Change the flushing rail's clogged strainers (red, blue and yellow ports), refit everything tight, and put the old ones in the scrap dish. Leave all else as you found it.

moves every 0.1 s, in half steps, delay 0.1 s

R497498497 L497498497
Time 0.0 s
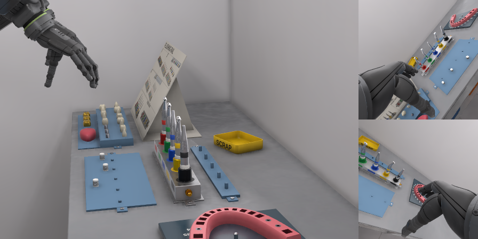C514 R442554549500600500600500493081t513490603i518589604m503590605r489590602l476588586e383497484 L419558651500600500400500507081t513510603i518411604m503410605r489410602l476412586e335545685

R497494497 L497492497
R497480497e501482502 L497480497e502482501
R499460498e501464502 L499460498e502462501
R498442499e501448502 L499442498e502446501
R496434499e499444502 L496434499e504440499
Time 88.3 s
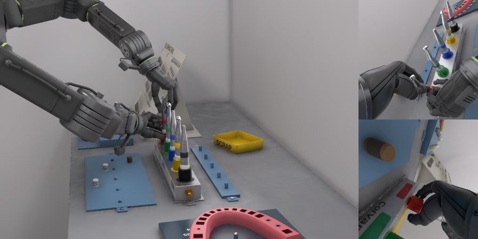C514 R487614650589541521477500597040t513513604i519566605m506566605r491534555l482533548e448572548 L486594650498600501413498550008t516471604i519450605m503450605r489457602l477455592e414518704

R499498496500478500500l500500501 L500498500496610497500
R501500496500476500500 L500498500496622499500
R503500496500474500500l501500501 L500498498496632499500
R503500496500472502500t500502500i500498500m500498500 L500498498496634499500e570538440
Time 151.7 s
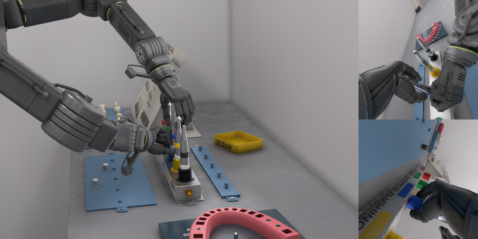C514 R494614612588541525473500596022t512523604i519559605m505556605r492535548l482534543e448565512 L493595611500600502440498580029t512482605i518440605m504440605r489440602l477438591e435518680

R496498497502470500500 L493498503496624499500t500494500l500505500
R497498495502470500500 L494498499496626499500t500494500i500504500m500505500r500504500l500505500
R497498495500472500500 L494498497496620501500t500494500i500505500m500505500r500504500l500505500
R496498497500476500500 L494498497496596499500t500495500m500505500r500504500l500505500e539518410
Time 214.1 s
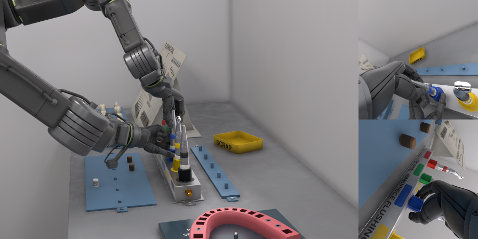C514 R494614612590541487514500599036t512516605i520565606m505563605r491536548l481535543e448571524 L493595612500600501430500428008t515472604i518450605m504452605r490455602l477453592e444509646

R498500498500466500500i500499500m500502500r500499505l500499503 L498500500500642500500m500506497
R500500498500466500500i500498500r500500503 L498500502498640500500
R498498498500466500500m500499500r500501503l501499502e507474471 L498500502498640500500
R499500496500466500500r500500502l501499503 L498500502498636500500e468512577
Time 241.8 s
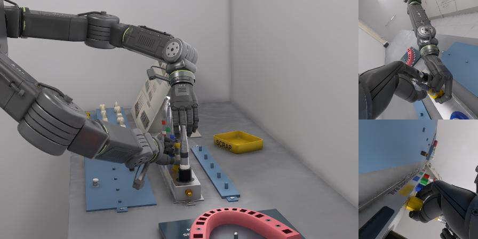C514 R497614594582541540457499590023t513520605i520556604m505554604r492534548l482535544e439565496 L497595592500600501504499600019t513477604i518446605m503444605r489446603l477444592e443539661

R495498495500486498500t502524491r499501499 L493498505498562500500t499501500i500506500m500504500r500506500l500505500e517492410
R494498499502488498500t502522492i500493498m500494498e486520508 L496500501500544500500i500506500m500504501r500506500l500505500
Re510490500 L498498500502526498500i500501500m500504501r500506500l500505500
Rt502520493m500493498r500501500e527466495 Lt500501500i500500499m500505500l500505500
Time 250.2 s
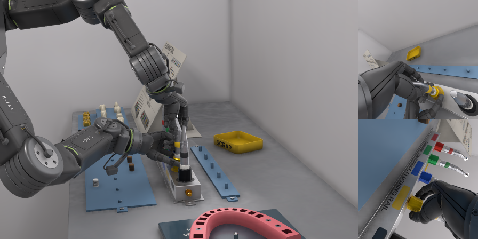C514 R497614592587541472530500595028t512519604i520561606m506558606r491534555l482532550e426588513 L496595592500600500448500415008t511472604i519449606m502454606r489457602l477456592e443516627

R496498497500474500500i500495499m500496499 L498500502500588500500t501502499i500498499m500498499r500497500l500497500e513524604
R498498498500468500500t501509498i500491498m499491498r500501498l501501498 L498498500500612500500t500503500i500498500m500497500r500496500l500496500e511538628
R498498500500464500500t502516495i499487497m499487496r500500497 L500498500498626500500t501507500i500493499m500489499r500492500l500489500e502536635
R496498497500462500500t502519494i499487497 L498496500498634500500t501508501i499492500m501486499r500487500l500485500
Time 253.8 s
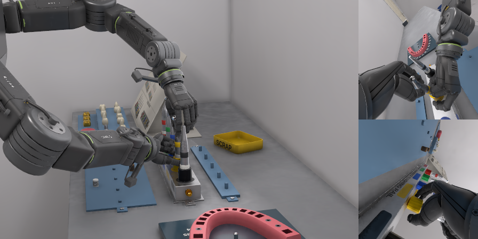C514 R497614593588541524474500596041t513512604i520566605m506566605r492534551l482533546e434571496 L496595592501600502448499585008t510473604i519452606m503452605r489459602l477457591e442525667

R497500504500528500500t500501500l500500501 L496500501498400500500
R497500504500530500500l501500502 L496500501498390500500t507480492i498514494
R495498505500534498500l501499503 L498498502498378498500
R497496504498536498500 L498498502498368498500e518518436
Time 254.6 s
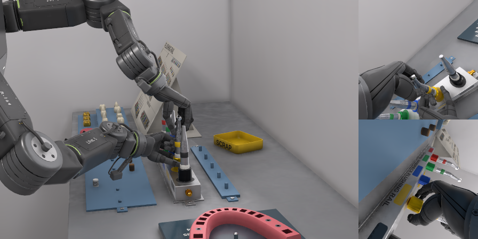C514 R497614593591541491510500599041t513513604i520566605m506566605r492533555l482533550e427583504 L496595593500600500404500470008t511472604i520452606m504452606r489459602l477457591e445522653

R497498504500534500500 L494500499502382500500e492456354
R498498502500526500500t500504500i500495500m500495500 L494498499502404500500e485460373
R498500502500520500500t500504500i500496500m500495500 L496498499500428500500t507483494i496513495m500507497e484476401
R500500502498508500500i499500500m500495500 L496498499500466500500t503493498i498505498m500503499
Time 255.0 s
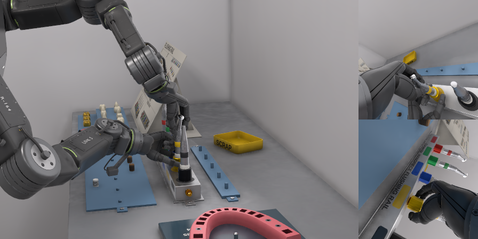C514 R497614592588541475528500596031t513518604i520562605m506560605r492533555l482533550e425588511 L496595593500600500440500420007t512472604i521452606m504452606r489459602l477457591e444517632

R500500502498500500500t500504500i499500500m500499500 L496498499500502502500t500501500i501500500m500499500e499498494
R498498500498488498500t500504500 L494498499500540502500t500501500i501499500r500499500l500499500e508504544
R498498500500480498500t500499500m500499500 L496500501500570502500t500502500i501499500m500498500r500497500l500497500e513514584
R498498498500472500500t500506498i500496499m499495498 L496500501500598500500t500502500i500499500m500498500r500496500e513530618
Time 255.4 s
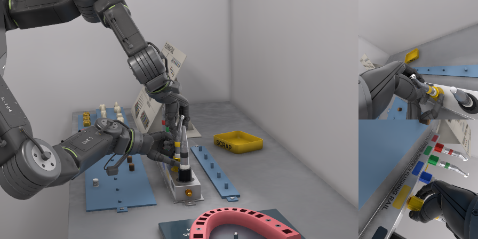C514 R497614592588541475527500596028t513521605i520562605m506559606r492534555l482533550e425589512 L496595592499600501439500421011t511474604i521449606m504450606r489458602l477457591e444515628

R498498500500466500500t501514496i499492498m499491497r500500498l500500498 L496500501498618500500t500504500i500497499m501495500r500494500l499494500e506532635
R496498497500464500500t502521494i499489498m499489496 L498498500498630500500t501509500i500490498m500489499r500488500l499486501e498532634
R496498497502462500500r500500498l501500498 L498496500498636500500t501506500i498488498m500491499r500485500l500486501
R496498497502462500500r500500498l501501498 L496496501498638500500i497493499l500489500e483502605
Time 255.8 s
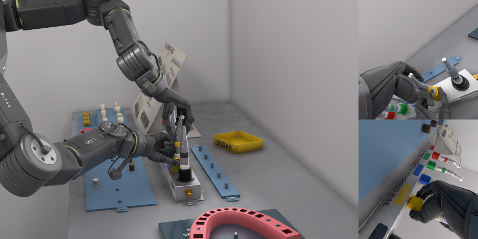C514 R497614592591541491509500600024t513522604i519560605m505557605r492534553l482533548e426585506 L496595592499600501403499474024t512480604i521443605m504443605r489449602l476447592e445519647

R494498497502462500500r500500498 L494496501498638500500i497498500l501494500e478506596
R496498497500462500500r500500498l500500498 L495496503498630500500i498502501
R496498499500466500500r500500498l500500498 L497498504498622500500m499500500l500498500
R496498499500468500500 L499496504496614497500
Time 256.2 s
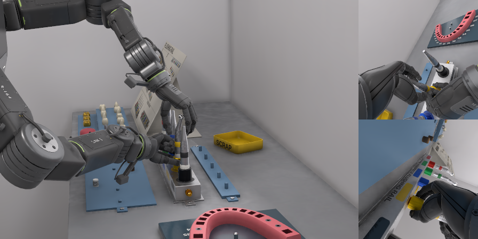C514 R497614592591540511488500599023t513523604i519560605m505557605r492534551l483533546e429578500 L496595592499600502412498548030t512482604i518439605m504439605r489440602l477438592e443520663

R494498499500470500500r500500498l500500498 L502496502496608497500
R496498499500470500500 L502496500496606497500t500499500i500502500l500501500e495598515
R496498499500468500500 L500496500496612499500t500495500i500506500m500504500r500504500l500505500
R496498499500466502500t501519494r500501498l500501499 L496498501498624502500
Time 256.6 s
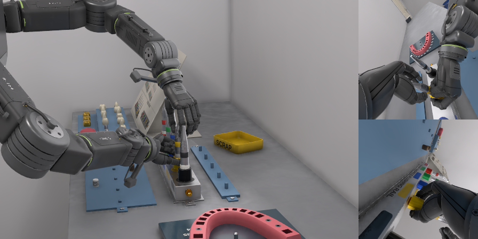C514 R497614593588540526471500596023t513523604i519560605m505556605r492534549l482533544e433572497 L496595592500600502455498589028t512481604i517441606m503440605r489440602l477438592e442526668

R496496497500464502500 L496498501496626501500t500496500i500506500m500504500r500504500l500505500
R496496497500466500500 L494498499496620501500t500496500i500506500m500504500r500504500l500505500
R494496497500472500500 L492498499496598499500i500506500m500504500r500504500l500506500e519514394
R494498499500480500500t502517495m500492497r499501500l500501500 L492498501498574500500t500497500i500506499m500504500r500504500l500506500e513492405
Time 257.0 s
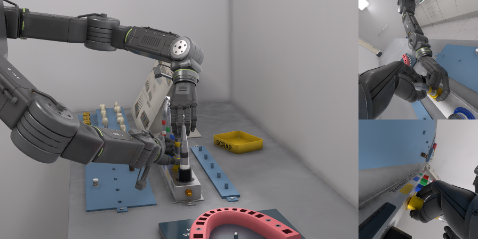C514 R497614593581541542454500589023t512523604i519559605m505556605r492535548l482534543e438565496 L496595592500600500521500598017t512476604i518448606m503445605r489445602l477445592e443540658

R494496499500490500500t501508498i500496499m500496499 L494496501500536498500t500501500i500501499m500505500r500504500l500506500
R494496501500500500500t500499500i500501500m500500499r500499500l500499500 L496494501500500498500m500505500r500504500l500506500
R494496501500512500500t500499500m500501500r501499500l500499500 L495496503500462498500m500505500r500504500l500506500
R493498503500520500500t500499500i500501500m500501499 L495498503500430498500m500505500r500504500l501505500
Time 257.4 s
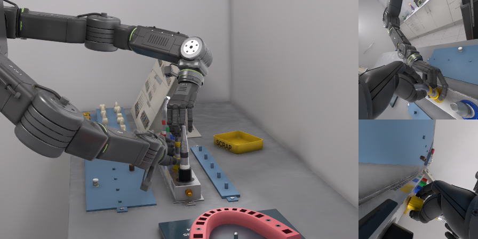C514 R497614593578541547449500586026t513521604i520561605m505558606r492534548l482534543e440562496 L496594592500600500539500592014t513477605i518450605m503451605r489450602l476452592e445539649

R495498503498528500500t500499500i500502500m500502500 L497498504500402500500i500499500m500505500r500504500e485476593
R495498505498534500500t500497500i500504500m500503500 L497498504500382500500m500503500r500505500
R497498506500534500500t500493500i500505500m500507500r499500503l501499503 L496498501500378500500t501493499i500503500m501501499r500503500l500499500
R497498504500532500500i500503500r499499503l500499503 L496498501498384498500t501485496i500507498m501503498
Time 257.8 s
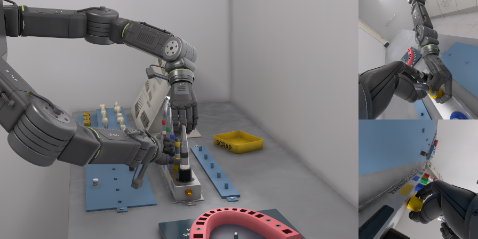C514 R497614593584541534462500593032t512518604i520564605m505560605r492534548l482534543e437566495 L496595592500600502487498599013t512476604i518449605m503454606r489455602l477456592e443535663

R498498502500530498500t500496500i500501500r499500506l500499505 L494498501496392497500t502479493i499511496m501505497
R498498502500530498500r500500504 L494498501496398499500m500507496e500424488
R495500503500528498500r500500503l501500503 L494498501496402499500t504481493i499511496m500509496r500502500l500501500e503464484
R497500504500530500500r500500502 L496498499496398499500
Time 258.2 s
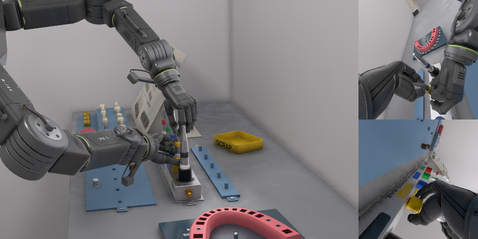C514 R497614593589541520479500598040t512513604i520566605m505566605r492534553l482533548e432573497 L496595592500600502433499574009t511472604i517450605m503451606r489456602l477455592e442520666

R497498506500532500500l500500501 L496498501498386498500m501510496
R497498504498536500500l500500501 L496496499498374498500e516514448
R497498504498538500500r500500501 L498496500500366498500
R498498502500538500500 L498498500500362498500e519516408
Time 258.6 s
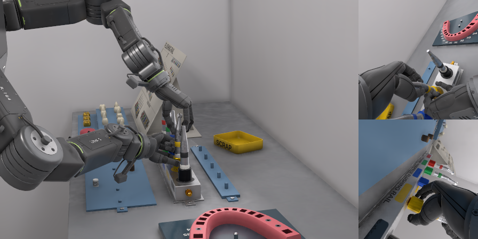C514 R497614593591541503497500600041t512513604i520566605m505566605r492534555l482533550e429580501 L496595593499600500402499520008t511471604i518450605m503452606r489458602l477456592e443520662

R497498504500538500500 L496498499500360498500
R497498504500538500500t500504500i500496500m501496500 L496498499500364498500e511496372
R497498504500534498500t500505500i500495500m501495500 L494498499502374500500e499470364
R497498504500530498500t500505500i500495500m500495500 L494498501502390500500e489454360
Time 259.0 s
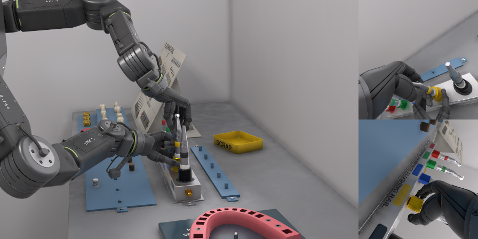C514 R497614592590541484518500598037t512514605i520564605m505564605r492534555l482533550e425586507 L496595592500600500415500447008t511472604i518450605m503452606r489458602l477456592e446522647

R499498504500524498500t500505500i500495500m500495500 L496498499502414500500e483466383
R499498504498516500500t500504500i500499500m500495500 L496496499500440500500e485480416
Rt500504500m500495500 L496496499500466500500t505482494
R498500502498504500500t500504500m500500499
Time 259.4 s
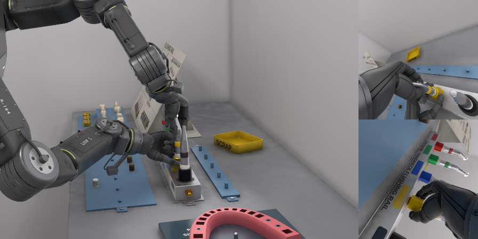C514 R497614592587541472530500595028t512520605i520561606m506559606r492534555l482533550e423590513 L496595592500600500449500414008t511472604i518450605m503452606r489458602l477456592e443516627

R498500500500502500500t500501500i500498500m500498500 L496498499500494500500t505486496i499510497
Rt501509498i500494499m500495498r500500499l500500499 Lt505489496i499509497m501508496
Rt502516495i499491498m499490497r500500497l501500498 L496498501
Rt502521493i499489497m499489496 Lt505487496i499511496
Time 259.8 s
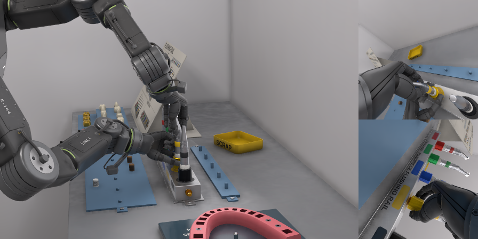C514 R497614592587541471532500595025t512522605i520560606m506558605r492534555l482533550e423590514 L496594592500600500453500412008t512472604i518449606m503452606r489458602l477456592e443516624

R496498501l501500498 Lt504485495i499512496m501509496
Rt503520493i499489497m500490496r500500498l501500498 Li499511496m500508496
R496498501500496500500r500500498 L496498499500508500500t502493498i499505498m500504498
R496498501500492500500r500500498l500500498 L496498499500520500500t500501500i499500500m500499500e505502519
R494498499500484500500r500500498l500500498 L496498501500544500500i500499500r500499500l500499500e508498546
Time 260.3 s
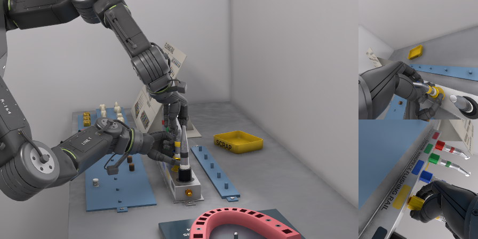C514 R497614592587541471531500595022t512523604i520559605m505556605r492534552l483533547e423590514 L496595592500600500452500412008t512472604i519450606m503453606r489458602l477456592e443515625

R494498499500478500500 L496498501500566500500t500502500i500499500m501498500r500498500l500498500e511504575
R494498499500468500500r500500498l500500498 L498498502500592500500t500503500i500498500m500498500r500497500l500496500e513520606
R494498499500462500500 L498498500498610500500t500504500i500497500m500496500r500495500l500495500e510530624
R494498499500458500500 L498498502498620500500t500509500i499491499m500488499r500487500l500489500
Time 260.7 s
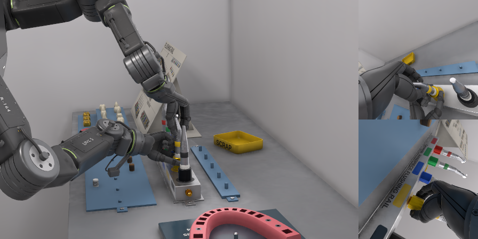C514 R497614592589541481521500598022t512523604i520559605m505556605r492534550l482533545e424588510 L496595592499600501427500432013t512474604i519447606m504450606r489456602l477454592e445515635

R494498499500456500500 L496498501498624500500t500506500i499493499m500488498l500486500e491520624
R494498497500456500500t502518494r500501499l500501499 L495498503498626500500i499496499m500493499r500490500
R494498497502456500500m500491497 L495498503498628500500r500493500l500493499
R494498497502456500500t503519494m500490497 L495498503498628500500m500501500e480516586
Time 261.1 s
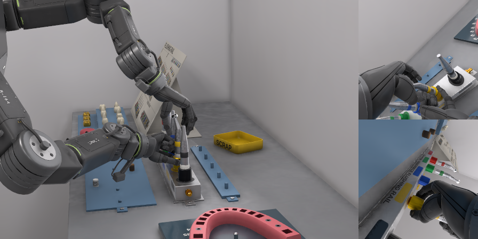C514 R497614592591541502498500600022t512523604i520559605m505556605r492534548l482533544e428581502 L496594592499600501400499494030t512481604i518439605m503438605r489444602l477440592e444519654

R494498497500454500500r500501499l500501500 L495498503498628500500t500498500r500501500l500501500
R494498497500456500500 L498498502498624500500t500495500i500504500m500505500r500505500l500505500e488524545
R494498497500458500500m499490496l500501500 L500496502496616499500
R494498497500462502500 L502496500496608499500m500504500r500505500l500505500
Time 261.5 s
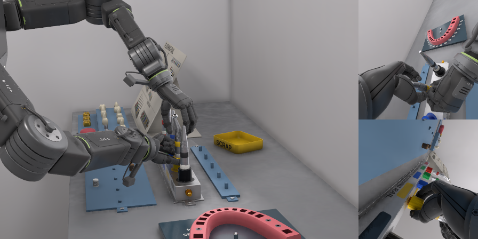C514 R497614593588540524473500596022t512522604i520559605m506556606r492535547l482534543e433573497 L495595592499600502421498561027t512480604i517441605m503440605r489442602l477440592e442520666

R496498497500464500500 L502496500496602499500t500497500i500503500m500505500r500505500l500505500
R496498497500468500500 L498496500496592499500t500497500i500503500m500505500l500505500
R494498497500474500500 L494498501496576499500i500503500r500505500l500505500
Rt502512497i499493499m500494498r500501500 L494498499496550499500t500497500i500503500m500505500r500505500l500505500
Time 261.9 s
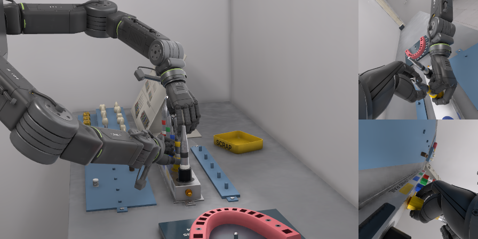C514 R497614593582540541455500589022t512523604i520559605m505555605r492535547l482535543e438565495 L496594592500600501467499594017t513476604i517445605m503446605r489448602l477446592e441532668

R494498499500494502500t500502500i500499500m500499500r500501500 L494498499498516500500t500497500i500503500m500505500r500505500l500505500
R494496501500506500500t500499500i500501500m500501500r500499500 L496498499500480498500t500501500i500503500m500505500r500505500l500505500e501484504
R494496501500518500500t500499500i500501500m500501500r500499500 L498498502502446498500i500504500m500503500r500505500l500505500
R493498503500526500500t500499500i500502500m500502500 L498498502502422498500m500500499
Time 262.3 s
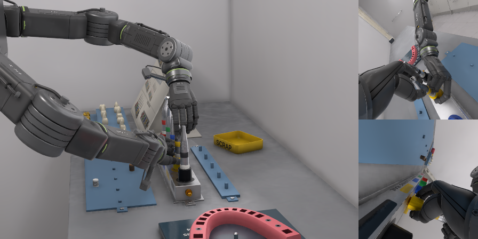C514 R497614593579541546450500586025t512521605i520560605m505557606r492536547l482535543e440563496 L496594592500600500484500599012t512475605i517449605m503451606r489454602l476452592e442536666

R493498503500532502500t500498500i500502500 L498498502500408500500
R491498502498534502500t501492500i500507500m500509499r500500502l500500501 L495498503498400500500t501492498i500502499m500503498r500499500l501499500e502420490
R491498502497536504500t501491500r500499503l501498503 L495498503498392500500t502484496i500506498m500506499
R493500505498540502500t501494500i500503500m500506499l500498504 L496498501498384500500t502479492i499509496m501508497
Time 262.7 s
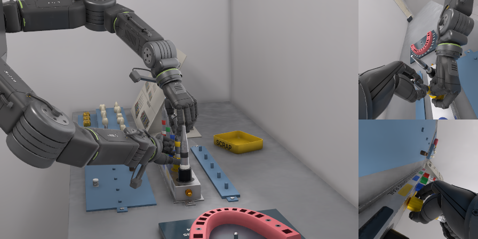C514 R497614593585542533464500593032t512518605i520563605m505560606r492535548l482535543e436568496 L496594592500600502441499581012t513475604i518450605m503451605r489457602l477456592e442524667

R495500505500542502500t500498500m500501500r500499505l500499502 L498498502498376498500t502482494i499510496m501509497
R495498507500544502500t500501500l500500502 L500498502498372498500i499511496m501511496r500501500l500501500
R495496505500544502500i500499500 L500498502499370496500m501511495
R495498507500544502500r500500502 L498498502498370498500e518508412
